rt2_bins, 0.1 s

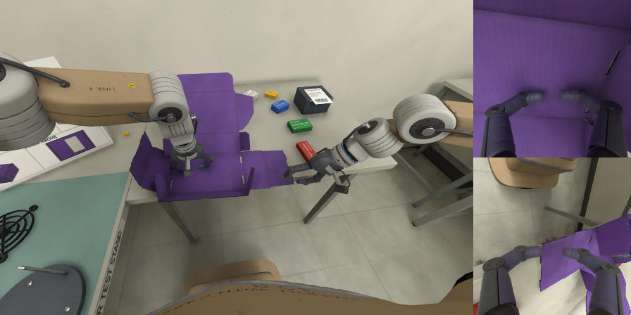R 354 -225 819, 14 55 -83, 1 83 55, 29, tips 0 -23 130, 0 23 131. L 461 77 798, 16 1 -99, -8 100 0, 23, tips 0 21 126, 0 -19 127. Base. Head -9 50. Camera 104 -14 1273, 63 -9 -77, -15 -99 0

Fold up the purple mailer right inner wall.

0 128 128 128 128 128 128 195 128 128 128 128 128 128 128 128 128 128 128 128 198 128 128 128 128 128 128 128 128 128 128 128
